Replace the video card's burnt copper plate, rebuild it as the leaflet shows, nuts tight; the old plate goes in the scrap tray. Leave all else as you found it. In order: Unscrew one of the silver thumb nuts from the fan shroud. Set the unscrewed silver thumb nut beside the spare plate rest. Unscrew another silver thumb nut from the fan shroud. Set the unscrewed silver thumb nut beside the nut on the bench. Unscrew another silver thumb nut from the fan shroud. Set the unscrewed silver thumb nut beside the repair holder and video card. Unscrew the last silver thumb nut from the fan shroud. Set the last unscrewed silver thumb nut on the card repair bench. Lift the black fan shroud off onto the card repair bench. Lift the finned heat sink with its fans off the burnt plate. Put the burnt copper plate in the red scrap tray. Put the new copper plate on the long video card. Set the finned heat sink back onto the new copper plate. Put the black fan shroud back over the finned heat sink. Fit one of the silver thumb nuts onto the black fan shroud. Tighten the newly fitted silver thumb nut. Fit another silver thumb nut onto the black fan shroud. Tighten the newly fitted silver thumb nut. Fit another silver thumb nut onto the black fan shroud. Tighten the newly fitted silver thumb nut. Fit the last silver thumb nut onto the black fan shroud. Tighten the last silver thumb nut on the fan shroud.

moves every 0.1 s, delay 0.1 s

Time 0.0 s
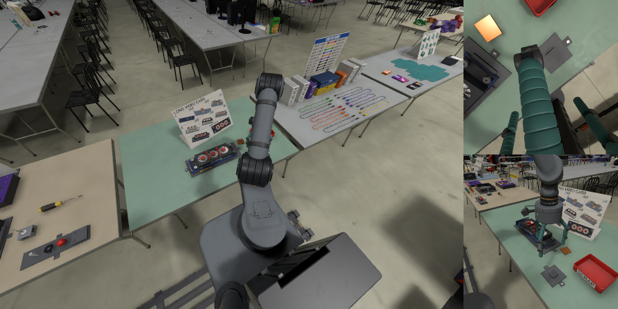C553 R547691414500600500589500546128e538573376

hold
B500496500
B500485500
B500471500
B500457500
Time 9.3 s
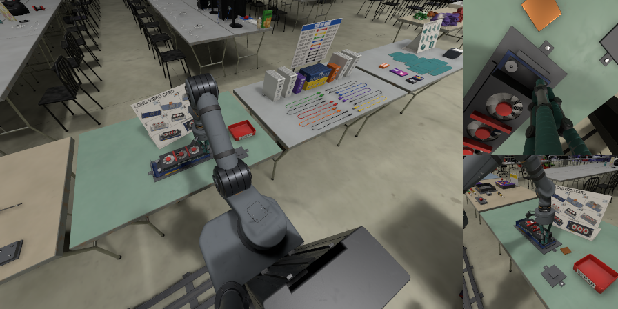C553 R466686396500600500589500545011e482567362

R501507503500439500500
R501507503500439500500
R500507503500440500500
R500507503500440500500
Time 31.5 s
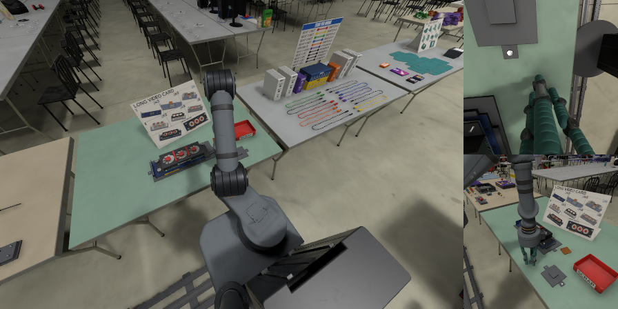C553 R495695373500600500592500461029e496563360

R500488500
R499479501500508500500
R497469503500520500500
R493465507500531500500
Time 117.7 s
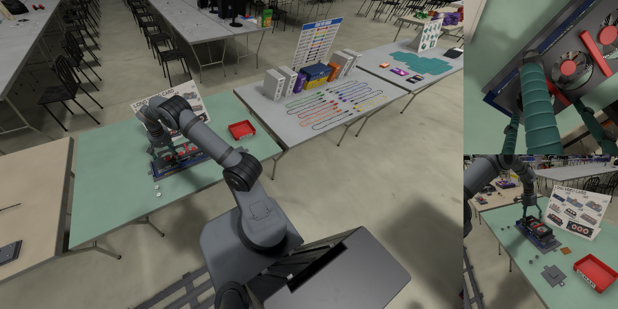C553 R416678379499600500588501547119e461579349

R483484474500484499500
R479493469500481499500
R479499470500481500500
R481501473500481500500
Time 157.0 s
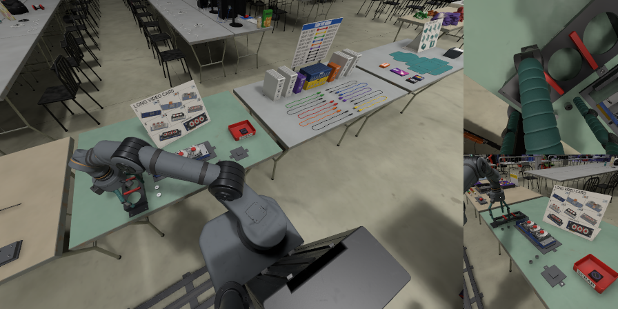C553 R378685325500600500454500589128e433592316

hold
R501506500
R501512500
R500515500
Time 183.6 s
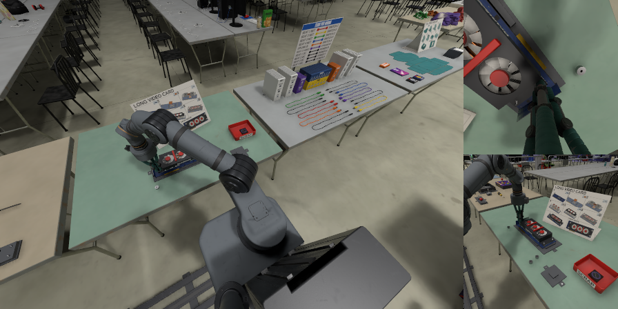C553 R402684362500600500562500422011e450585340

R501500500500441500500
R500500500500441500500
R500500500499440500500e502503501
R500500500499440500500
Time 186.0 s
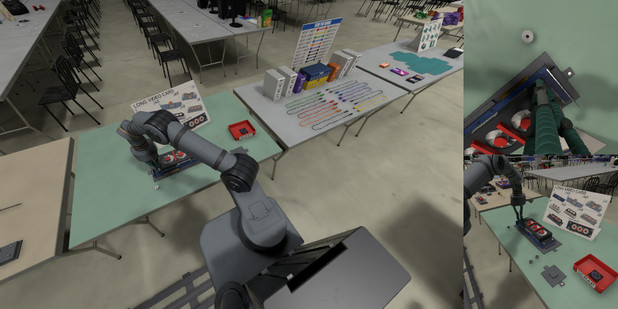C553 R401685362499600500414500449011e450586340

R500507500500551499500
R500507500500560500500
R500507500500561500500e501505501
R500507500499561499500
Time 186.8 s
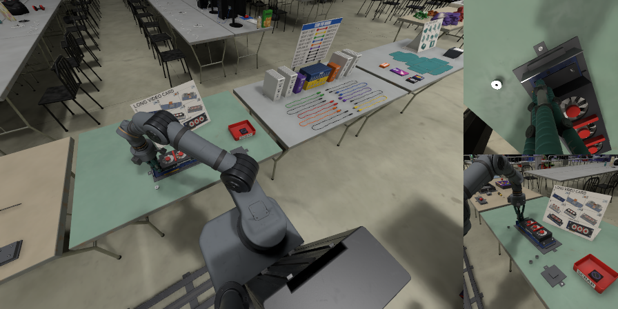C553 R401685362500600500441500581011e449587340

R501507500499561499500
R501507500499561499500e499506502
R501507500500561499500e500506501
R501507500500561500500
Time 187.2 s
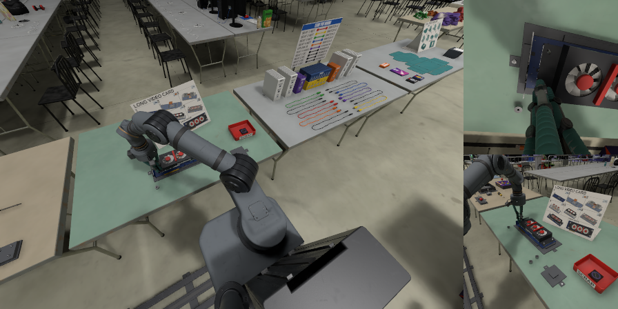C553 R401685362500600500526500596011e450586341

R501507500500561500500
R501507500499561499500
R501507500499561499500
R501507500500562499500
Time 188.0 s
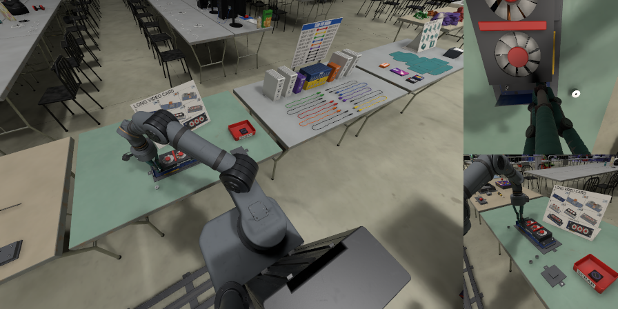C553 R401685362500600500588500453011e450586341

R501507500500561499500
R501507500500561499500
R500507500500561499500
R500507500500561499500
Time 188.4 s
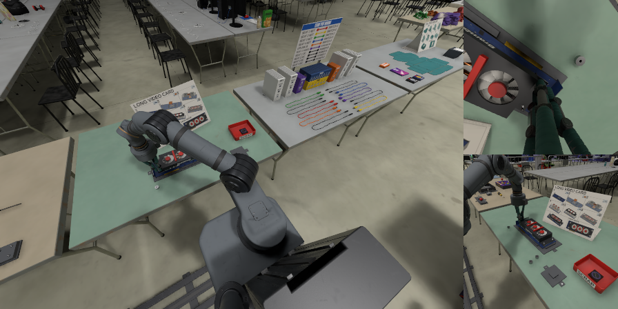C553 R401685362500600500518500402011e450586340

R500506500500557499500
R500502500500536500500
R500498500500510500500
R500497500500479500500
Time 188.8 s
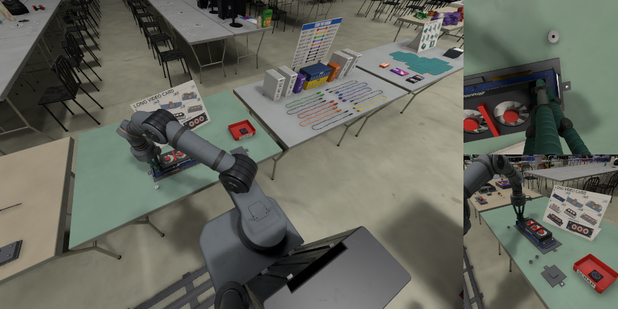C553 R402685362500600500447500415011e450585340

R501498500500455500500e502502501
R501500500499445500500
R500500500499443500500
R499500500500442500500
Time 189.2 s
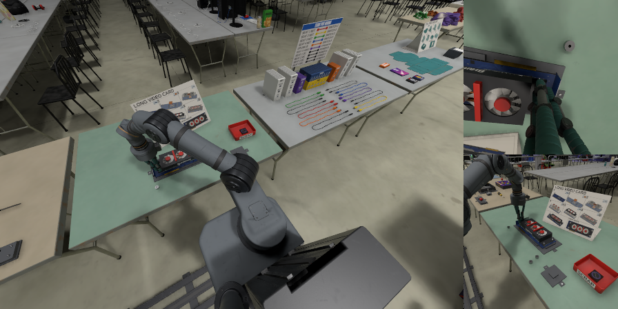C553 R402684362500600500497500400011e450585340

R499500499500442500500
R500500500500442501500
R500500500500443501500
R501500500500443500500
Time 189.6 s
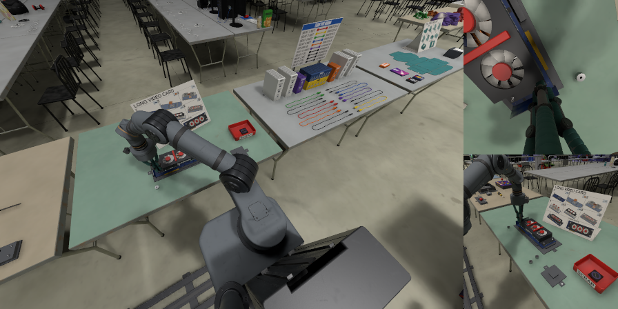C553 R402684362500600500574500433011e450585340

R500500500500442500500
R499501500499442500500
R500500500499442500500
R500500500500443500500
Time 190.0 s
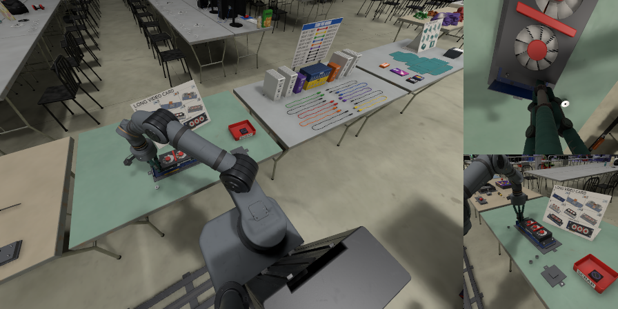C553 R402684362500600500599500513011e450585340

R501500500500443500500e502502500
R500500500499443500500
R500500501499443500500
R500501501500443501500
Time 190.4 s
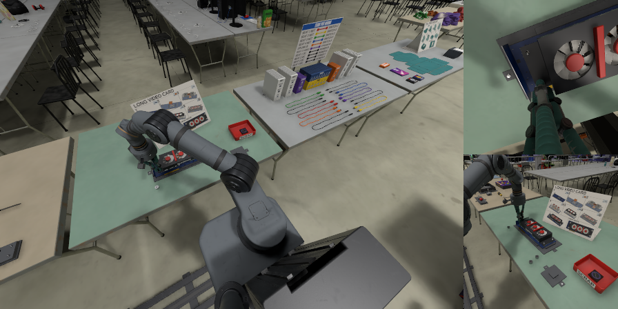C553 R402684362500600500555500584011e450586340

R500501499500442501500
R500500499500442500500
R500500500500443500500
R500500501500443500500
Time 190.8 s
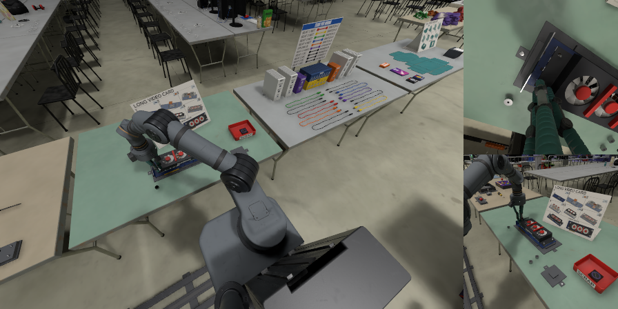C553 R402684362500600500473500596011e450585340

R500501500500447500500
R500507500500466500500
R500514500500492500500
R500513500500522499500e499511501
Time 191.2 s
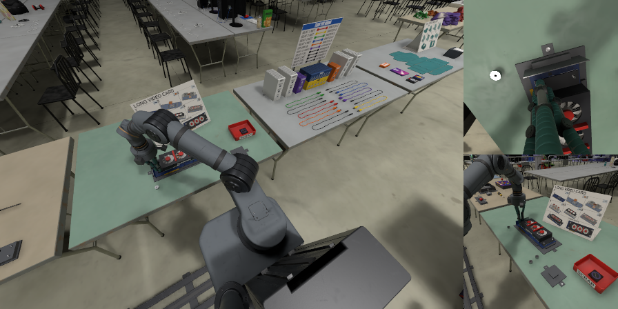C553 R402685362500600500416500555011e450586340

R500513500499546499500
R500513500499556499500
R500513500500558499500
R500513500500559499500
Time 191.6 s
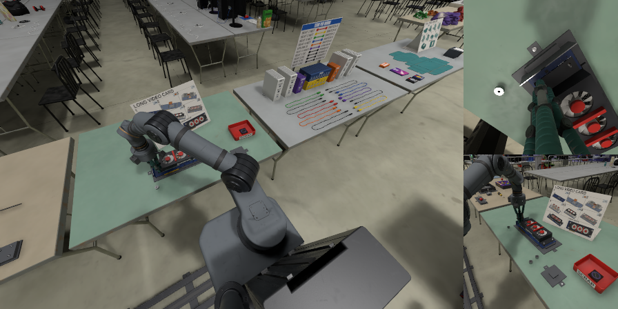C553 R401685362499600500455499589011e449587341

R500513501499559499500
R500513501499559499500
R500513501499559499500
R501513501500558499500e502507501
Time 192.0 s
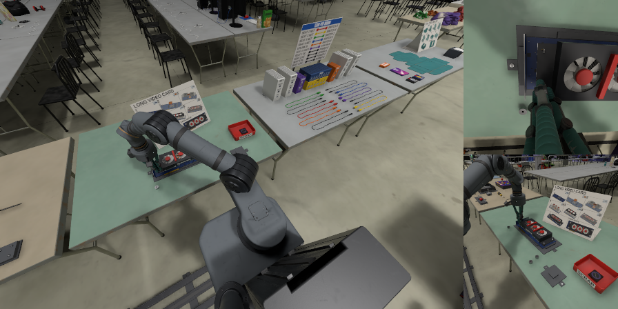C553 R401685363500600500539500592011e449587341

R501513501500559499500
R501513501500559499500
R501513500499559499500
R501513500499559499500
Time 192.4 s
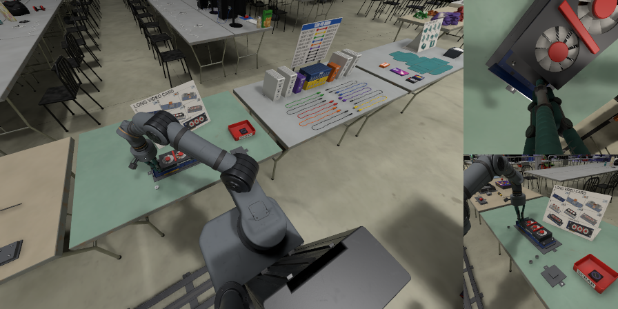C553 R401685363500600500595500531011e449587341

R501513500500559499500
R501513500500559499500
R501513500500559499500
R501513500499559499500
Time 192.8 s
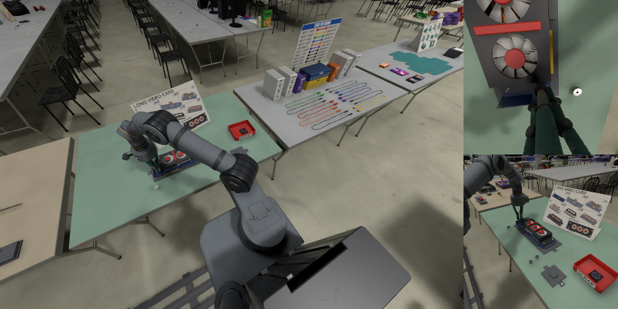C553 R401685363499600500585501448010e449586341

R501513500499559499500e499508502
R501513499499560498500e499509501
R501513498500559498500e498508499
R500513497500559498500
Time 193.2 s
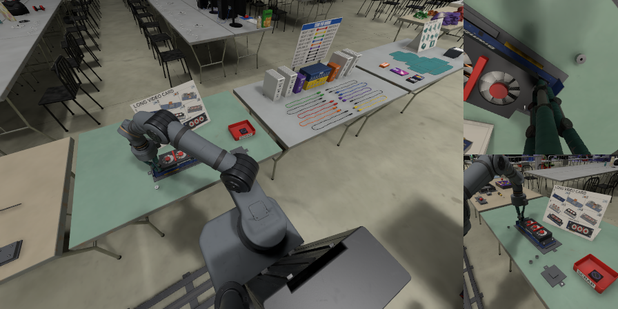C553 R401685363499600500516500401010e449587341

R500512497500555499500
R500506497499535499500
R499498498499514499500
R499488498
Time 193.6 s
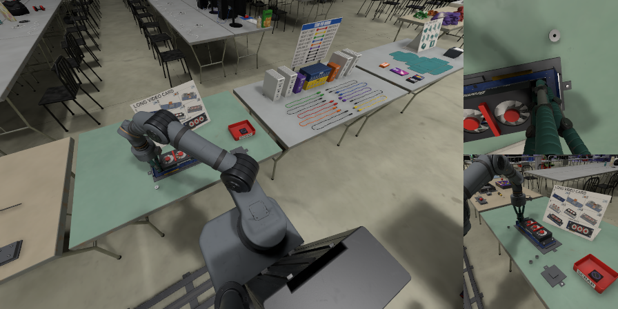C553 R401685363499600500448500415010e450586341

R500479499
R501484499
R500495500
hold
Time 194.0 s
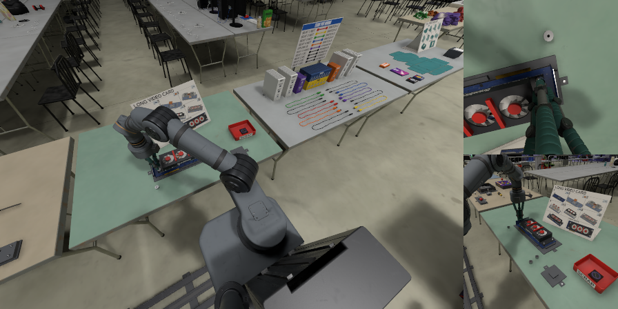C553 R402679362499600500445500417011e451582340

hold
R501493498500490500517
R501487495500478500500
R501488489500466500500
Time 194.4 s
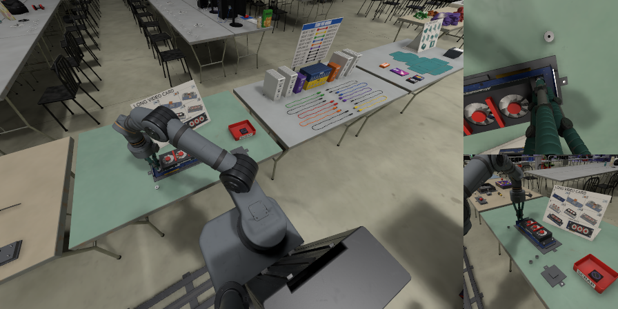C553 R402678362500600500450500414012e451582339

R500492484500457500500
R500495483500454500500
R500498484500453500500
R501500485500453500500
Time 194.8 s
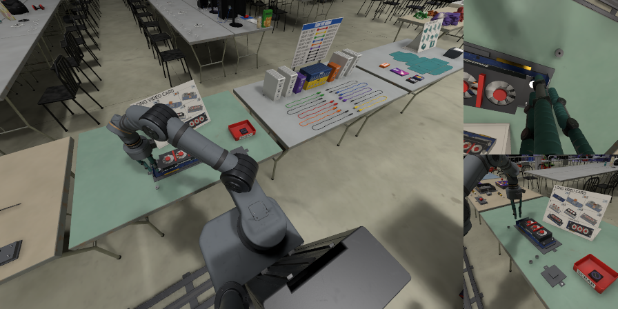C553 R402674356500600500506500400028e452577336

R501500485499453500500
R501500485499453500500
R501501486499454500500
R500502486500453500500
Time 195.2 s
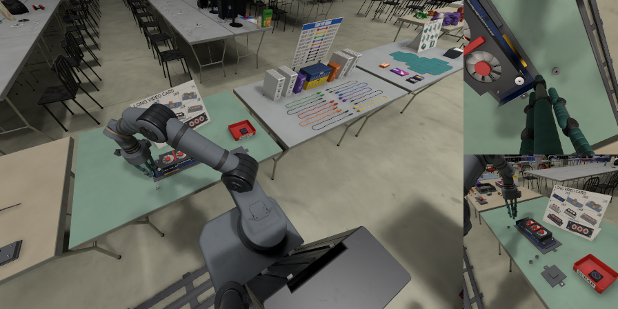C553 R402674349500600500570500428028e453575332

R500503485500453500500e501502493
R501504485500453500500
R501506486499453500500
R500510487499453500500
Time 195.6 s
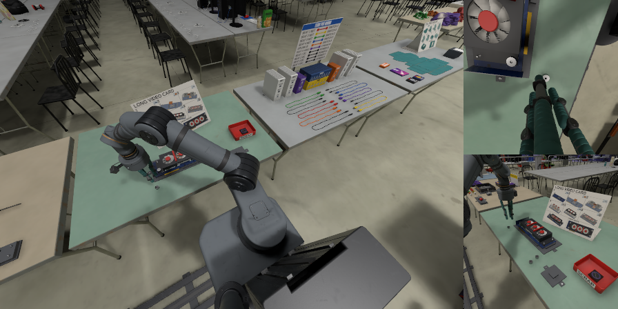C553 R403675343500600501600500491028e453575329

R500515489499455500500
R501516493500465500500
R501515498500477500500
R500509500499489500500
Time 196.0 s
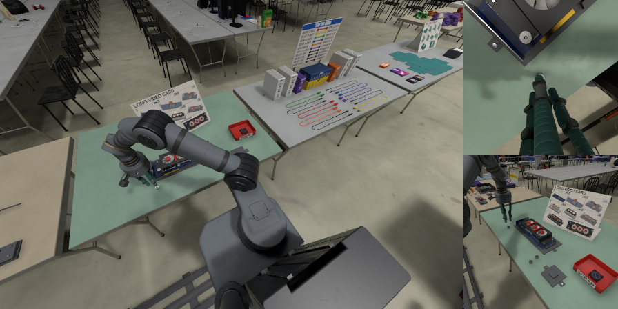C553 R403680338500600500586500552028e452577327

hold
R500500501500500500500
hold
R500501500
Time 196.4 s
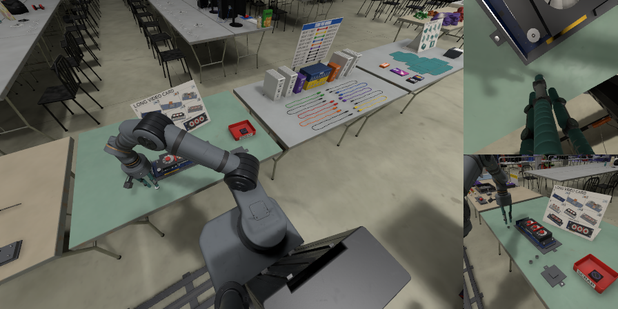C553 R403683338500600500580500560028e451578327

R500506499
R501511499
R501516500
R500518500
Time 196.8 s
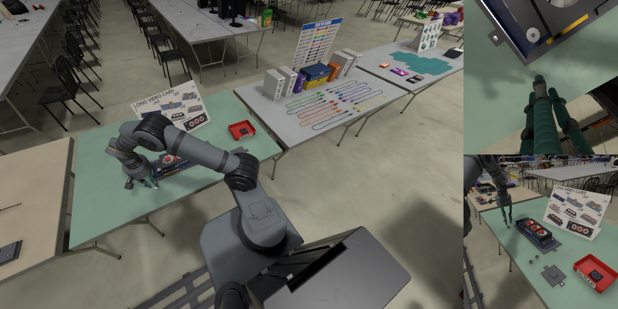C553 R403685338500600500580500560028e451579327

R500516500
R500512500
R500510500
R499508500
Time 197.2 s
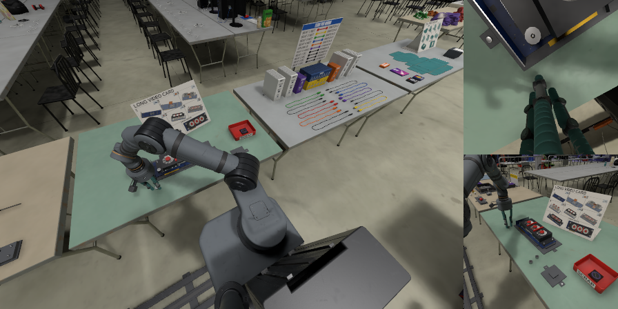C553 R403692338501600500580500560028e449584328

hold
R500501500
hold
hold
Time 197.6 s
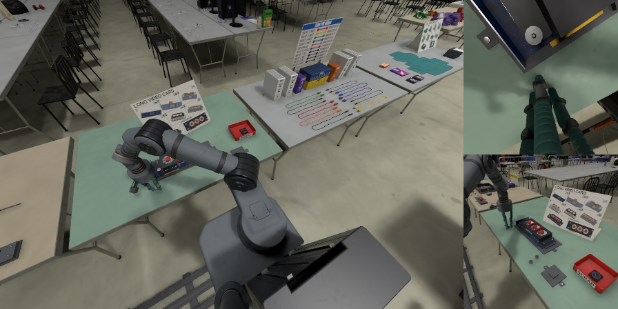C553 R403694338500600500580500560028e448585328

R500500500500500500484
hold
hold
hold
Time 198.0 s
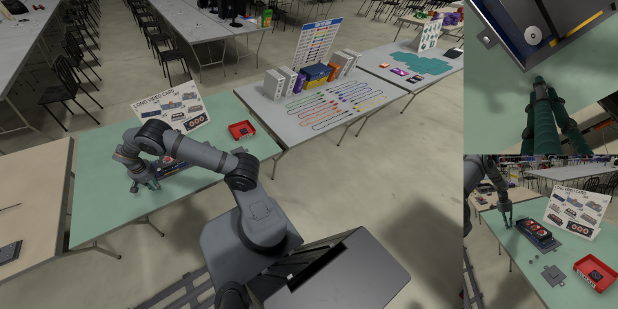C553 R403694338500600500580500560021e448585328

hold
hold
R500499500500499500490
R500491500500497500500
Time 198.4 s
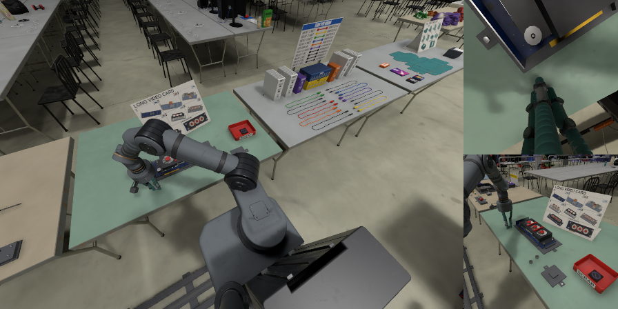C553 R403694338500600500580500560019e448585328

R500482501500493500500
R499471506500480500500
R497465512500466500500
R494469522500456500500
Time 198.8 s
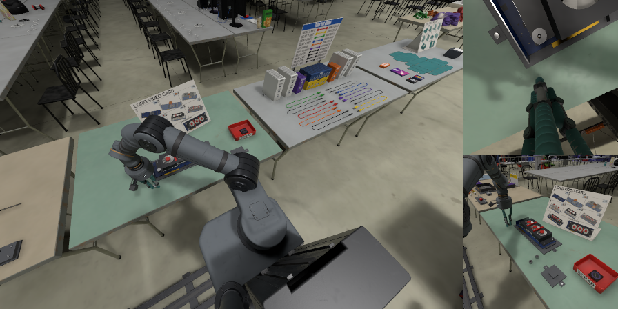C553 R403687339500600500570500572019e450580328

R492477532500451500500
R491486538499449499500
R491493540500448500500
R491498540500448501500
